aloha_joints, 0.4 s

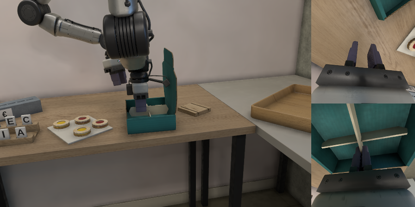R joints -2 13 -68 88 3 -76 83, 158 -6 853, 0 -1 -100, -26 -97 1, 2. L joints -37 22 -19 114 13 -61 -37, 138 195 914, 11 -20 -97, -87 -49 0, 26. Torso joints 652. Base. Camera -139 -894 1181, 35 88 -32, 92 -39 -4
[-0.652, 0.378, -0.337, 1.994, 0.224, -1.071, -0.639, 0.28, -0.028, 0.224, -1.192, 1.534, 0.058, -1.321, 1.450, 0.02, 0.652, 0.000, 0.000, 0.000]

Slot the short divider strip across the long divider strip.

[-0.652, 0.378, -0.337, 1.994, 0.225, -1.070, -0.640, 0.28, -0.013, 0.209, -1.207, 1.455, 0.065, -1.261, 1.458, 0.00, 0.652, 0.000, 0.000, 0.000]
